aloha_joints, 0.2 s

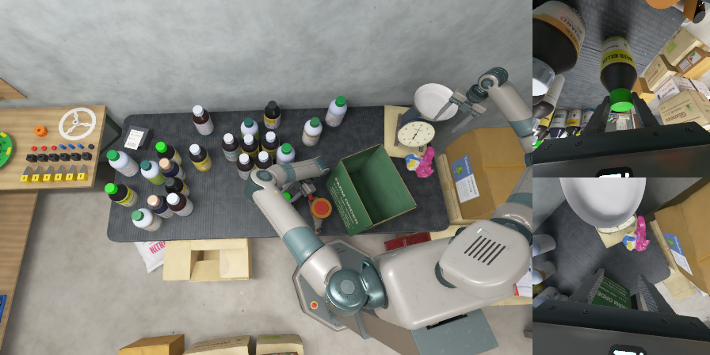R joints 57 63 -47 88 85 -105 -103, 567 -502 1156, -10 15 -98, -84 -55 0, 80. L joints 75 22 -118 95 75 -98 6, 492 252 940, -17 61 -78, -96 -27 0, 49. Torso joints 931. Base. Camera 171 417 2279, 32 -7 -95, -28 -96 -2
[1.309, 0.383, -2.056, 1.653, 1.314, -1.706, 0.112, 0.38, 1.002, 1.102, -0.820, 1.542, 1.486, -1.830, -1.793, 0.62, 0.931, 0.000, 0.000, 0.000]

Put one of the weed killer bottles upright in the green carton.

[1.314, 0.385, -2.054, 1.662, 1.318, -1.711, 0.115, 0.31, 1.002, 1.102, -0.820, 1.542, 1.487, -1.830, -1.793, 0.62, 0.931, 0.000, 0.000, 0.000]
